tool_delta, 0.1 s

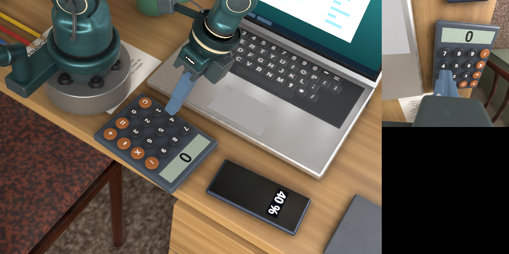R 30 716 590, -30 95 -4, -58 -22 -79, 0. Camera 1508, 6 79 61, 100 -8 0

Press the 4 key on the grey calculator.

R500503515500500500501
